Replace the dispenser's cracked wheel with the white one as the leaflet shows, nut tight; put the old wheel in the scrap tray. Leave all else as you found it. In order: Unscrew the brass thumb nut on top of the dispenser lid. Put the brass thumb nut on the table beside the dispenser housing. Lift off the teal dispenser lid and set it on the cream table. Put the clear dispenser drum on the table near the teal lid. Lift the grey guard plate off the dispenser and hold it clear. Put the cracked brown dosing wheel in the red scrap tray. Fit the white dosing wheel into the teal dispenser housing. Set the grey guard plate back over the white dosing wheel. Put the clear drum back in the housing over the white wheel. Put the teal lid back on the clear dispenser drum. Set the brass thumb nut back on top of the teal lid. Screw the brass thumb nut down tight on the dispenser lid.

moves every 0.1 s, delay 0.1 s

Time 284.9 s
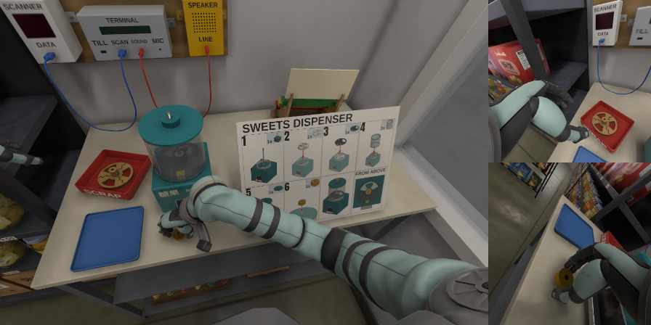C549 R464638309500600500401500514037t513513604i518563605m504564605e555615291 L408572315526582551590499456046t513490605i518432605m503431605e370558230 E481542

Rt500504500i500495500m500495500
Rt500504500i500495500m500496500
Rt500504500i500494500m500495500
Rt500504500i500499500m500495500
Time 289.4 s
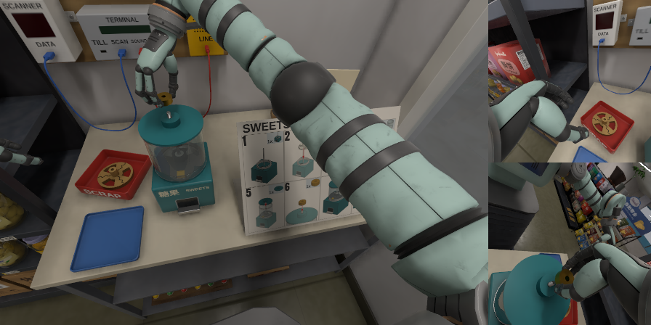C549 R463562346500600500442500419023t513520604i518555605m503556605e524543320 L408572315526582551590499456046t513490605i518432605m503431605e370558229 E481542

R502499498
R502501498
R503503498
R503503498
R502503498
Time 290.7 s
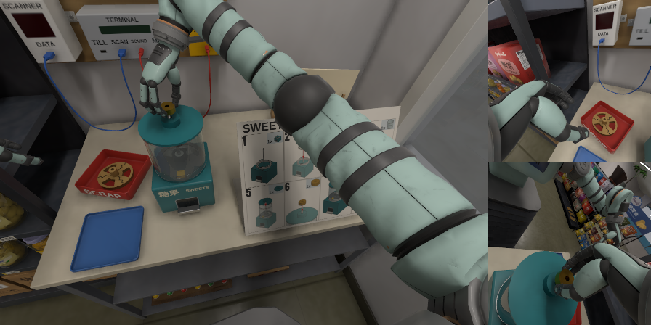C549 R464568346500600500442500419023t513520604i518555605m503556605e526547321 L408572315526582551590499456046t513490605i518432605m503431605e370558229 E481542

R502502499
R502502499
Rt503515496i498489496
R502498499
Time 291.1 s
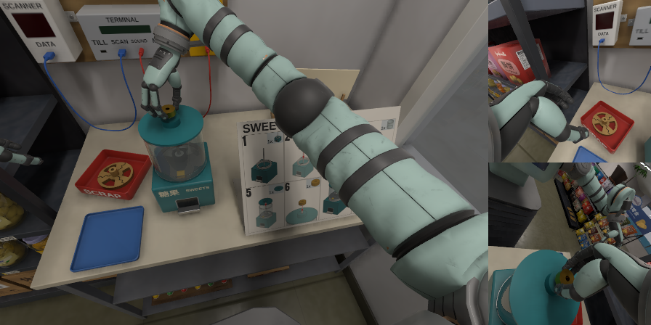C549 R464569346500600500442500419023t512520604i518555605m503556605e526549321 L408572315526582551590499456046t513490605i518432605m503431605e370558229 E481542

hold
hold
hold
hold
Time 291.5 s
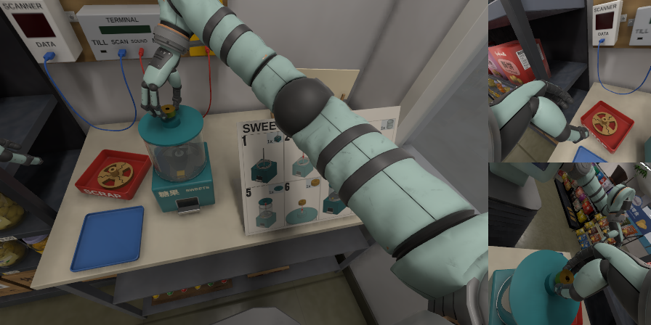C549 R464569346500600500442500419023t513520604i517555605m503556605e526549321 L408572315526582551590499456046t513490605i518432605m503431605e370558230 E481542

hold
R501499500500505500500
R500500501501509499500
R500500501501510500500
R501499501500511500500t499515496i500489497
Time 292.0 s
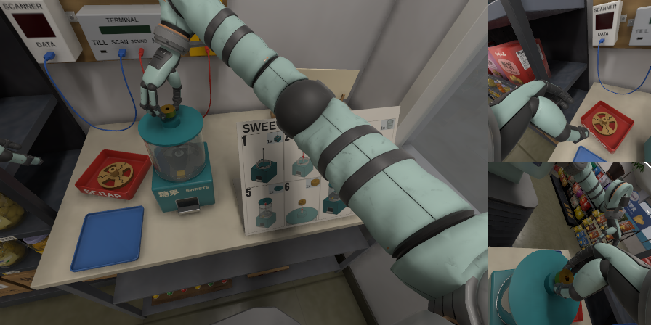C549 R463569346500600500437500423023t515520604i517555605m503556605e527550322 L408572315526582551590499456046t513490605i518432605m503431605e370558230 E481542

R501499501500525500500
R501500501500540500500
R502500501500547500500
R503500501500548500500e530517504
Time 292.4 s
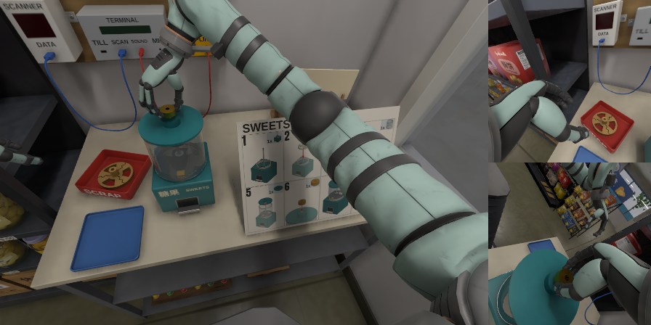C549 R463569347501600500413501451023t515520604i518556605m503556605e536557324 L408572315526582551590499456046t513490605i518432605m503431605e370558230 E481542

R502500501500549501500
R502500502500549501500
R503499501500548501500e513493502
R503500501500548500500t499514496m501494498
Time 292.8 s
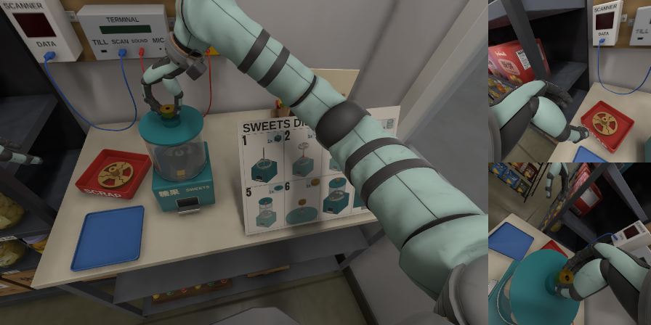C549 R463569347501600500402501522023t514521604i518556605m503557605e548560326 L408572315526582551590499456046t513490605i518432605m503431605e370558230 E481542

R504500501500549500500
R504500500500549500500e489477501
R504500500501549500500
R504500500501549500500
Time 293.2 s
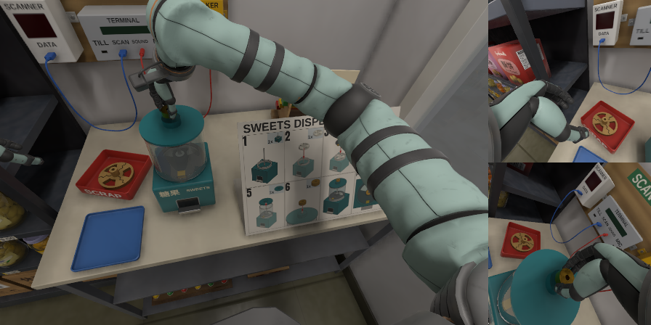C549 R463570347500600499442501581023t513521604i518556605m504557605e548552327 L408572315526582551590499456046t513490605i518432605m503431605e371558230 E481542

R504500499500549500500
R504500499500549499500
R504500498500549499500e463456482
R504500498500545499500e462451476
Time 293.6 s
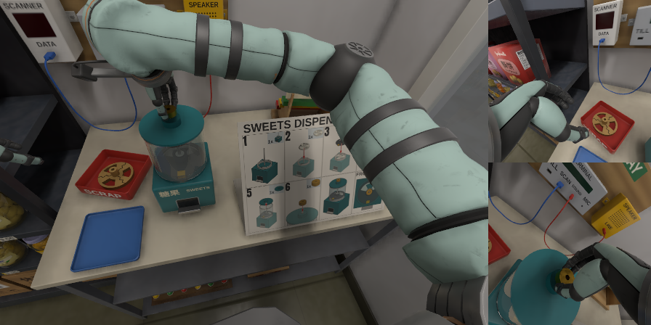C549 R463570347500600500511500599023t513521604i518556605m504557605e536535323 L409572315526582551590499456046t513490605i518432605m503431605e371558230 E481542

R504499498501529500500e475469481
Re489490492
hold
hold
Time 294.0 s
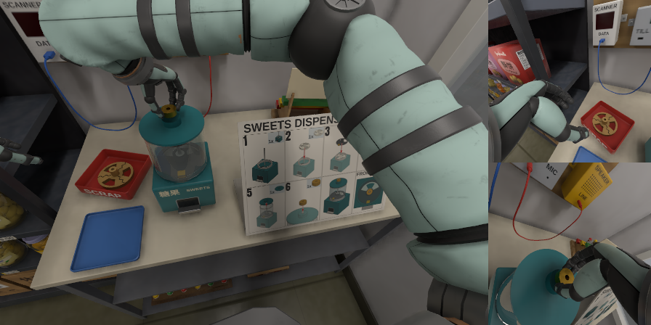C549 R464569347500600501552499585023t514521604i518556605m504557605e526521316 L409572315526582551590499456046t513490605i518432605m503431605e371558230 E481542

R504499497500499500500t498510498i499491498m500496499
R504498497499497500500t499504499i500497499m500499499e502498500
R504498497499497500500t500499500i500501500m500501500e501496499
R504499497500496500500i500501500m500501500e502498500
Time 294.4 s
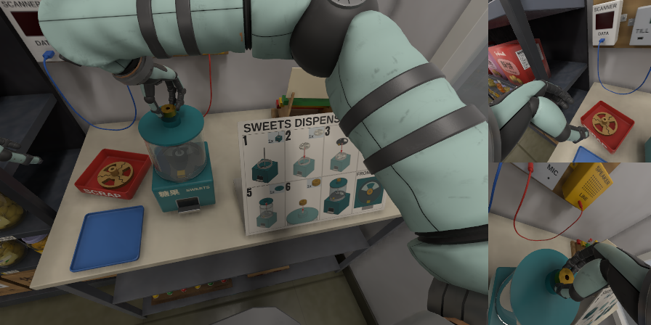C549 R464569347500600500550500586024t514520604i518556606m504557605e527520316 L409572315526582551590499456046t513490605i518432605m503431605e371558229 E481542

R503499498500488500500t499498500i500502500m500502500e510506506
R502499499500477500500t499498500i499501500m500503500
R502499500500465500500t499495500i499505499m500506500
R501499500499457500500i499506499e535536520
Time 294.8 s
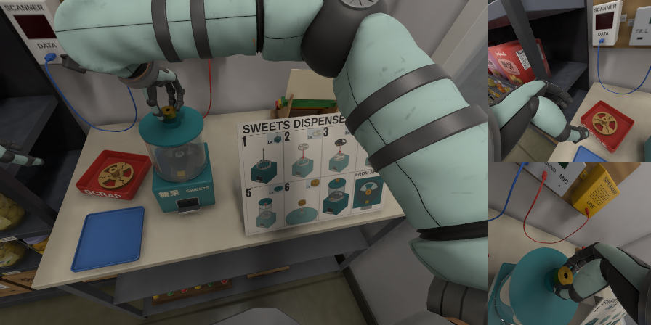C549 R464570347500600500533500594029t514518604i519560606m504559605e531522319 L408572315526582551590499456046t513490605i518432605m503431605e371559230 E481542

R502499499500454500500t499497500
R502499500500453500500i500502500
R501498500500452500500
R501499499500452501500
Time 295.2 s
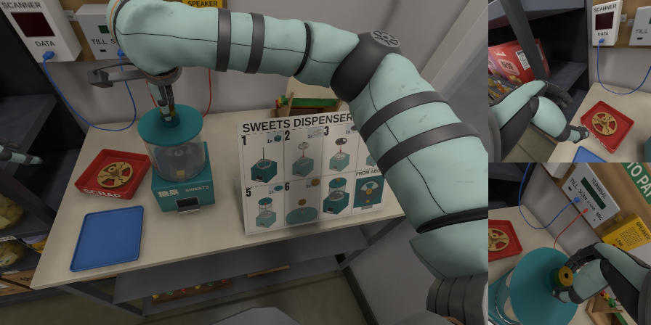C549 R464569347501600500466500594038t514514604i518565605m504564605e546536325 L408572315526582551590499456046t513490605i518432605m503431605e370558229 E481542

R502499499499453501500
R502499500500453500500e507530500
R501499500500452500500
R500499499500452500500
